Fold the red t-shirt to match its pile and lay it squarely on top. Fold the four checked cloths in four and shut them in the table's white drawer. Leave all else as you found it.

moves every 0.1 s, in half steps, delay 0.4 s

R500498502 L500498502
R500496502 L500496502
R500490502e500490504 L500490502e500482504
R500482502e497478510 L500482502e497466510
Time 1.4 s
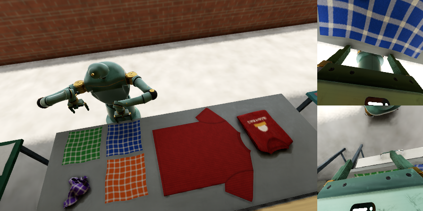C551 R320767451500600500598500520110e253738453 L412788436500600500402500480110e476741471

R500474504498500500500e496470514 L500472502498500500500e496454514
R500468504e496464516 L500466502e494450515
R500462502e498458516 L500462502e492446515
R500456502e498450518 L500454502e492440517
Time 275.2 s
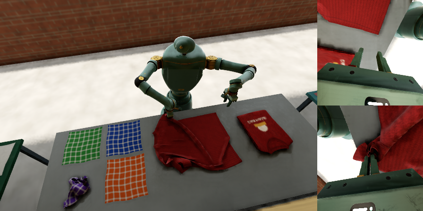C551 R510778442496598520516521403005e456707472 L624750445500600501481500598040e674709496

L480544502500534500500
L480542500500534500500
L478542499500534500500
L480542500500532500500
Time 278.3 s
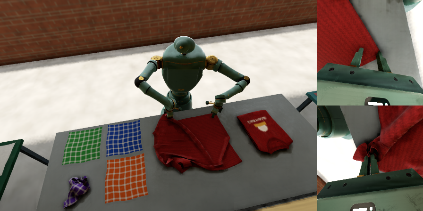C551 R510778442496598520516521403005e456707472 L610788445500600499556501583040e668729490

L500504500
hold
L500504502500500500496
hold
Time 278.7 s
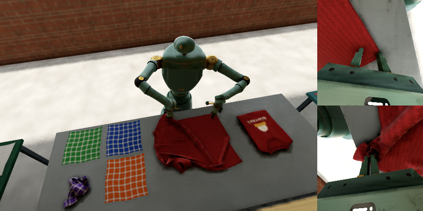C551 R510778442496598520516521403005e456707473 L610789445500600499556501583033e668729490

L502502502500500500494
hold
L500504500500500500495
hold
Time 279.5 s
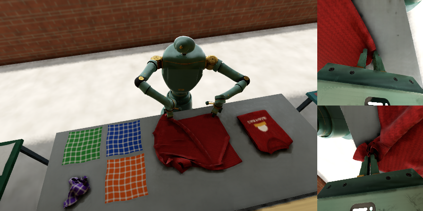C551 R510778442496598520516521403005e456707473 L609789445500600499556501583019e668729490

L500504500500500498497
hold
hold
hold
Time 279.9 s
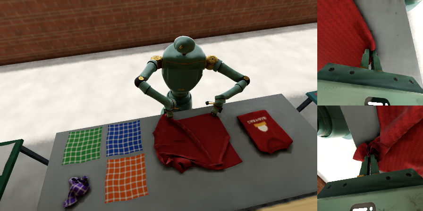C551 R510778442496598520516521403005e456707472 L610789445500600499556501583008e668729490

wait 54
R498502504 L502494504502500500500
R493504511 L505484509
R485506526 L508478515502500502500
R477504540 L511478523
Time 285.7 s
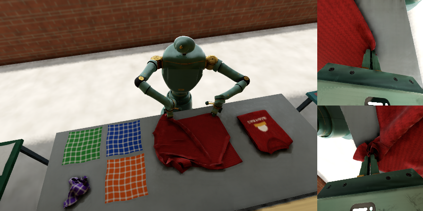C551 R510778442496598520516521403005e456707472 L610789445501600499556501583003e667729489

R473504545 L517486526
R472504547 L517492528
R474504549 L517496528
R474502549502500500500 L517498528
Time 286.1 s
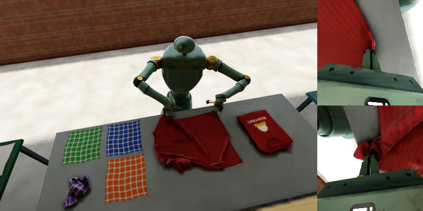C551 R507780446496598520516520403005e451707475 L611785448499600500556500583003e670727492

R472500547 L517498528
R475500545 L517498528
R479502540 L515498524
R484502530 L512500517
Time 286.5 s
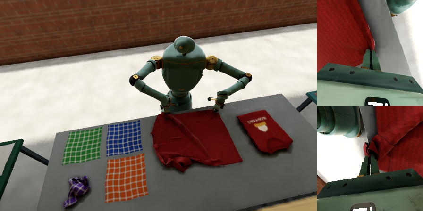C551 R501780456496598520516520403005e443707479 L615784453499600500556500583003e673725497

R492500515 L507500509
hold
hold
hold
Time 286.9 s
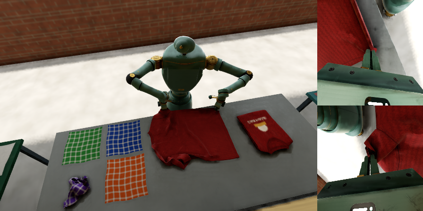C551 R497781464496598520516520403005e437708484 L618784458499600500556500583003e676724502

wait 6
L501498508
R500500496 L500496516
R503500492 L501496526500500498500
R505500491 L503494530
R505498493 L501496528
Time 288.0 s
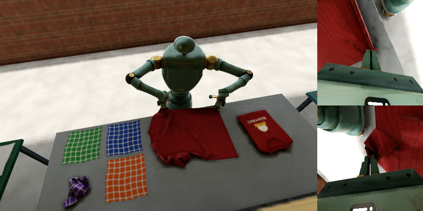C551 R497781465496598520516521404005e437708484 L618784459499600500556500583003e677724502

R503498494 L501496522
L501498512
R500500498
hold
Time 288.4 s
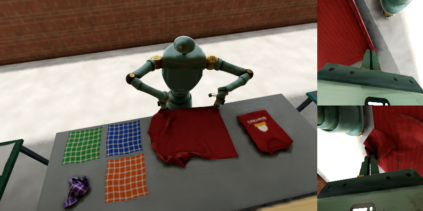C551 R498781463496598521516521404005e438708483 L618783464500600500556500583003e678723505

hold
R500498500 B499500500
B492499500
B478497500
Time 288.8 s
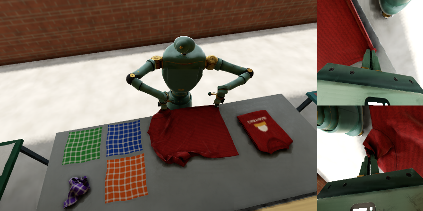C551 R498781463496598521516521404005e438708483 L618783466500600500556500583003e678723506

B465496501
B461495501
B468496500
B484498500
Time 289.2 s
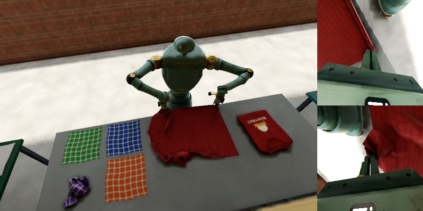C551 R498781468496598521516521404005e438708487 L618784471500600501556499583003e678723510

hold
hold
hold
hold
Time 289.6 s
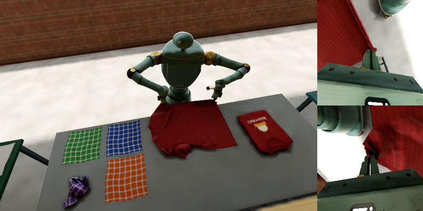C551 R497781479496598520516520403005e438708499 L617783483500600500556500583003e677723523

R500486500 L500492500502494502500
R501474494502500500500 L500486496502486502500
R501458488 L503478494504476504500
R502448482504500502500 L503474490506468505500
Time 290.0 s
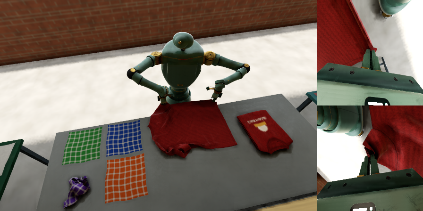C551 R497781479496598520516521404005e438708499 L617783482500600500556500583003e677723523

R505446472504500502500 L504472486505466507500
R506450464504500502500 L504474482505466507500
R509454459504500502500 L505476478507468505500
R510458451504500502500 L505478472507468505500
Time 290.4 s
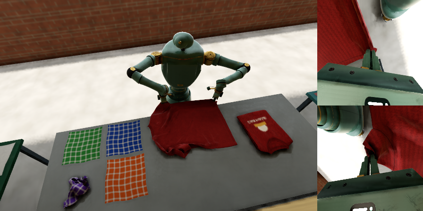C551 R498773476496598522516522404005e439703499 L617779481496600503543499590003e678722523

R511466443 L508482467507470505500
R511472439502500500500 L508486465507470505500
R511478437504500502500 L506488464508470503500
R512482435 L506492464508470503500
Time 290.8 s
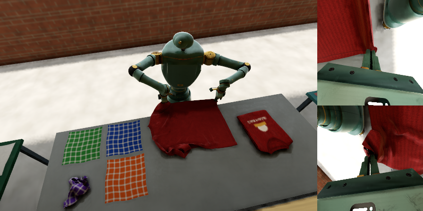C551 R499763468495597525516525405005e445698496 L618774476491599506520496598003e677720522

R514488433502500502500 L508494465508472503500
R514490435 L508496467508474503500
R510496447502500502500 L505496472506480503500
R506498462 L505498478504486500500
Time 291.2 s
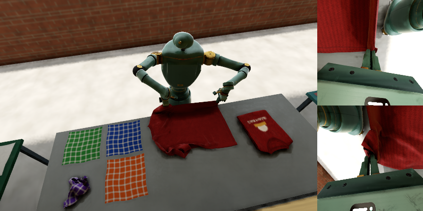C551 R502758455495596528516528405005e456695491 L619772468486599510499490599003e675720518

R502500480 L501498490502492500500
L500498498
hold
hold
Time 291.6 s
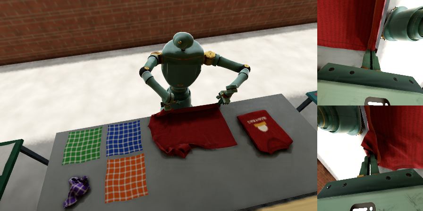C551 R505757443495595529516530406005e468696487 L620771462482598512483485597003e674720514

hold
R498498504 L500500502 B501500501
R495498507500502500500 L498500504 B503500502
R493498511 L495500506500502500500 B504500504
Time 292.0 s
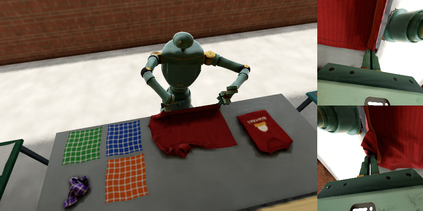C551 R505757442494596529516529406005e469696486 L620771462482598512483485597003e673720514

R490500517500502500500 L491500507 B506499506
R487498523500504500500 L489498511500504500500 B508499507
R485498526 L486498513 B510499509
R483500528500504500500 L486500513500504500500 B511499510
R480498534500504500500 L486500515500504500500 B513499511
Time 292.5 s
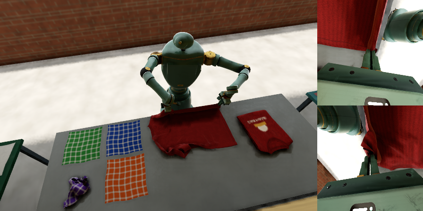C551 R505757442495596529516529406005e466696485 L621771462482598512483485597003e674720514

R478498538500506500500 L484498516500506500500 B514499512
R478498538502506500500 L482498518500506500500 B515499514
R477500540502506500500 L482498518500506500500 B515499515
R477498544500506500500 L482500518500506500500 B516499515
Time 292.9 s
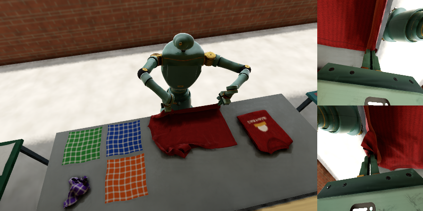C551 R505757442495596528516529406005e460695480 L620771462482598512483485597003e675720513

R475498545500506500500 L480498520500506500500 B517499515
R475498543502506500500 L478498520502506500500 B517499515
R475500543502506500500 L480500520502506500500 B517499515
R475498543502506500500 L482500520500506500500 B517499515
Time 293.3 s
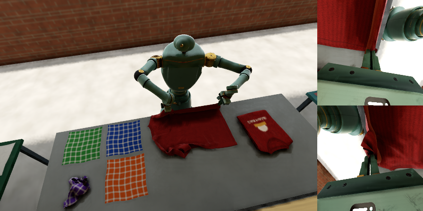C551 R505757443495596528516529406005e454694474 L621771462482598512483485597003e677720512

R475498543500506500500 L482498520500506500500 B516499515
R477498540500506500500 L482498518500506500500 B515499514
R480498538502506500500 L482498516500506500500 B514499513
R480498534502506500500 L484500514 B513499512
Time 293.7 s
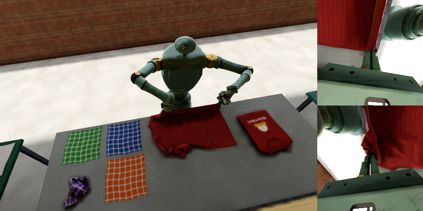C551 R505757442495596528516529406005e449695468 L621771462482598512483485597003e679720510

R482500530 L486500513500504500500 B512499511
R485498526500504500500 L488498513 B511499509
R487498523 L489498511500504500500 B509499508
R490498519 L491498509 B507499506
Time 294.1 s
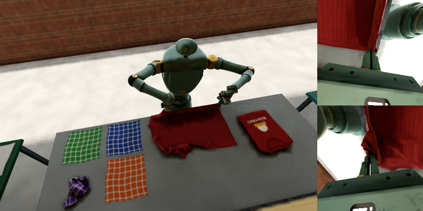C551 R505757443495596529516529406005e446695462 L621771462482598512483485597003e681720509

R492498515500502502500 L493500507 B505499505
R495498509 B503500503
hold
L500498502
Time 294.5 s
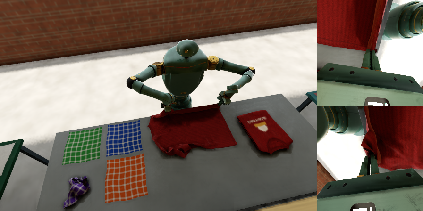C551 R505757442495596529516529406005e444696459 L621771462482598512483485597003e682721507

hold
R498500502
hold
hold
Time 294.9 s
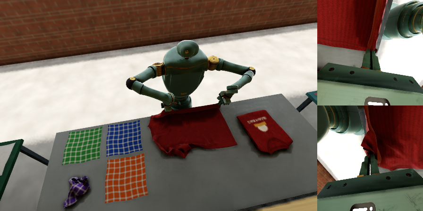C551 R505757442494596528516529406005e444696458 L621771462482598512482485597003e682721507

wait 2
R503500488 L501500494502496500500
R505502470502500500500 L502502486504490500500
R509506453 L505504476508482501500
R513508441502502500500 L505506470510478501500
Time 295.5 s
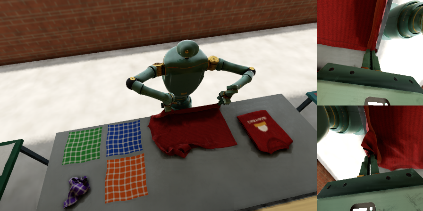C551 R505757443494596528516529406005e444696458 L621771462482598512482485597003e682721507

R513512437502502502500 L506508468510474501500
R514516435504500502500 L506510468510472501500
R511522437 L505514470510472503500
R511528439502500500500 L505516470512472501500
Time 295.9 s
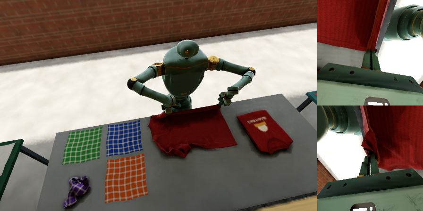C551 R506758435495595530516530406005e449696454 L621772459480597514474481595003e681721504

R510536445502500500500 L507518473512470501500
R510542449 L505520474512470501500
R507546457502500502500 L505524478514470500500
R506548464502500502500 L504524482514470500500
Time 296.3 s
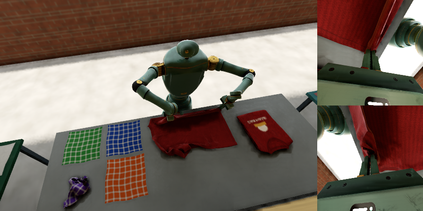C551 R509762422494594533515533407005e459698449 L622774452475595517456473586003e679722500

R505552472502500500500 L504526486514468500500
R503552478502500500500 L503528490514470500500
R501546488 L501524494512476499500
R501534494 L500516498508482499500
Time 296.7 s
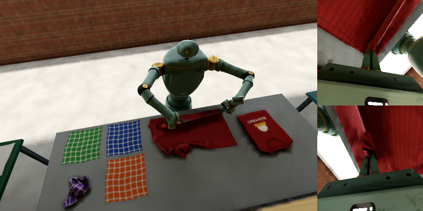C551 R511772411494593536515536408005e468704444 L623780446470593522438463569003e677724497

R500518498500500500500 L500508500504490500500
L502502502
hold
hold
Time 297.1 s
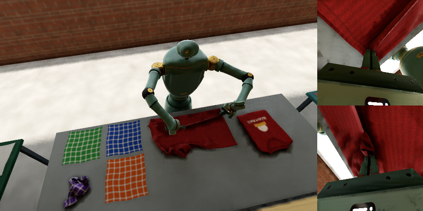C551 R512781408494593537515538408005e473711442 L623785444466591524427458554003e676726495

hold
R498498500500500502512 L500498500500500498513
R500498498
R501500492500500500513 L502496498500500500516
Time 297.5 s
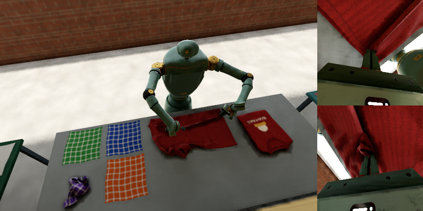C551 R512783408494593537515538409005e474711442 L623785444465590524426457552003e676726496

R503502478 L509496495
R505502460498500500500 L516496488
R504502446494500499500 L527498475
R503502438490500499500 L536498466
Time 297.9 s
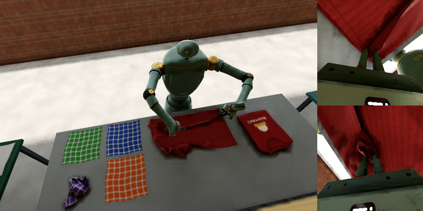C551 R512783407493593537514538409030e475711442 L624785444465591524426458552030e676726495

R501498438482498498500 L541494460
R500490444476498497500 L539490458498500498500
R498470462474500497500 L526474465491504491500
R494454479474500495500 L511460473485508486500
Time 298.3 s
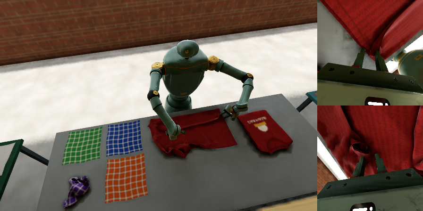C551 R512783396494594534515535407030e485715441 L629785439465590525426457552030e674726493

R491440493478500495500 L500446480484510484500
R489436495482500496503 L496442481486510484503
R486436496486500496500 L494442479486510484500
R478440499490500497503 L493442477488512484500
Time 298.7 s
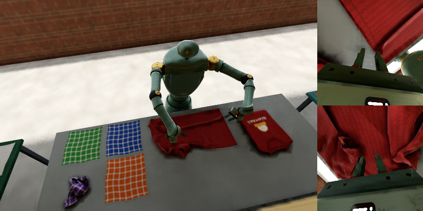C551 R512777388497599516516516403030e482711441 L635779431471594520425465557030e673723490

R463446504492500499500 L486444478487512486500
R455454507494500499500 L480450480489512487503
R449458508496500500500 L480456480489510487500
R447462510496500500504 L478458477491508489500
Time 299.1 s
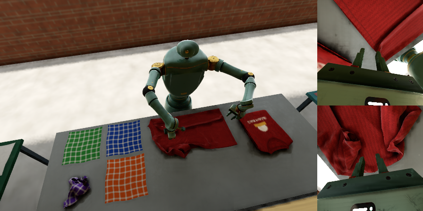C551 R508764387499600507516507402034e472702444 L633766427483598512427480565033e671717488

R444464512 L480458480491508491500
R444464512498500500500 L478458479493508491503
R445464510496500500500 L478460479493508491500
R447468510 L478462481493508491500
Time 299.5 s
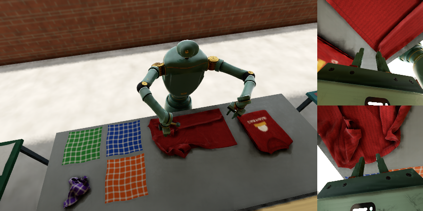C551 R499757389499600503516503401038e462696448 L630758423492599506430490571036e668712483

R454474511498500500500 L482468486495506493500
R469480508498500500503 L487476488496504496500
R483488504 L495488493
hold
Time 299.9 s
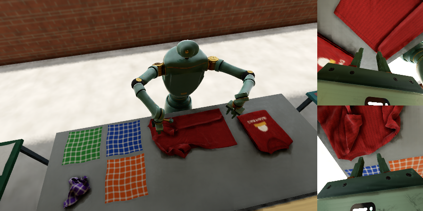C551 R486749391499600500516500401038e453693453 L625749418499600501435499576039e663707479

L500500502498500500500
hold
hold
hold
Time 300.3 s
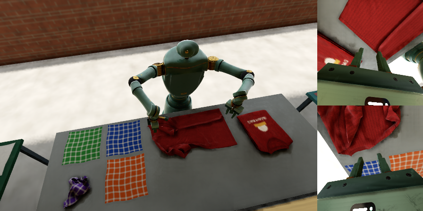C551 R483747392500600499516499401041e449692456 L623747417500600500435500576039e661705478

hold
B502500500
B505500500
B508501500
B510501500
B512501500
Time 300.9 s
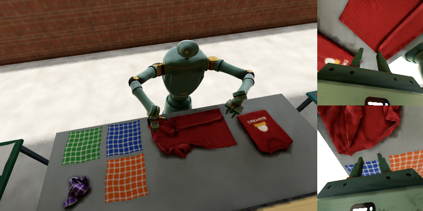C551 R483747392499600499516500401041e450692455 L623747417500600499435501576039e662705478

B514501500
B516502500
B517502500
B519502500
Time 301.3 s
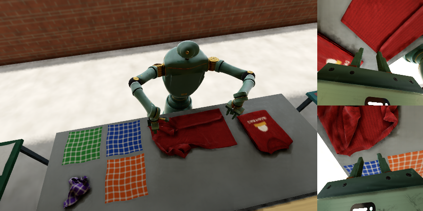C551 R484747388499600499516500401041e450692451 L624747413500600499435501576039e663705474

B520502500
B521502500
B522502500
B522502500
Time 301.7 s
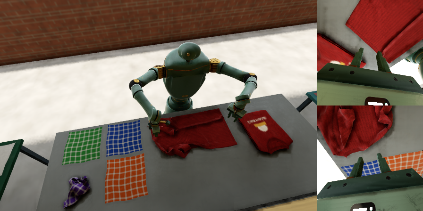C551 R485747382499600499516500401041e452692444 L626747407500600499435501576039e664705467

B521502500
B521502501
B520502501
B519502500
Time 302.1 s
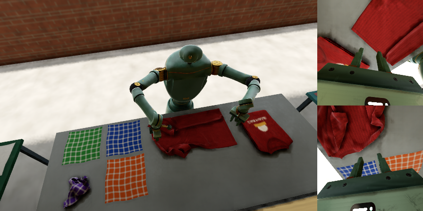C551 R488747372499600499516500401041e454692436 L628747397500600499435501576039e666705458

B518502500
B517502500
B515502500
B513501500
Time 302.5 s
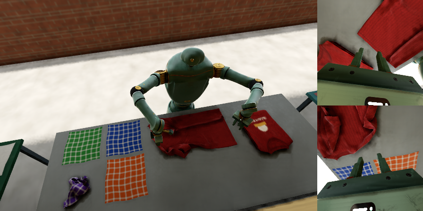C551 R490747363499600500516500401041e456692427 L630747389500600499435501576039e668705450

B510501500
B508501500
B505501500
hold
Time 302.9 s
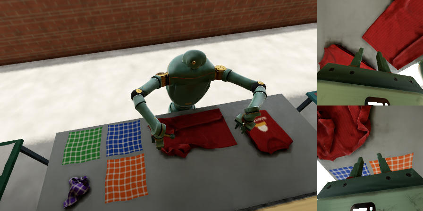C551 R491747358499600500516500401041e458692421 L632747383500600499435501576039e670705444

hold
hold
R504500502 L500502502500506500500
R508504503 L500506500500514500500
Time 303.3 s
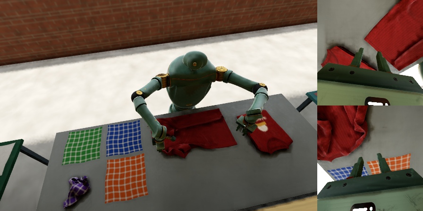C551 R492747355499600500516500401041e458692419 L632747380500600499435501576039e671705442

R511506505 L500510500500524500500
R515506506 L498512500500530500500
R517506506 L498514502500532500500
R517508506 L498514502500532500500
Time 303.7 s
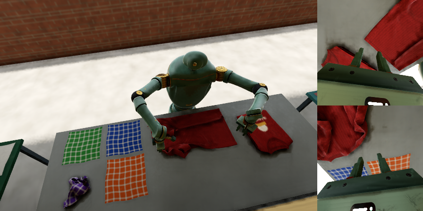C551 R493748355499600500516500401041e459692419 L632748381500600499439501579039e671706442

R515508506 L500514500500532500500
R517506506 L500514500500532500500
R517506506 L500514500500532500500
R517508508 L500512502500534500500
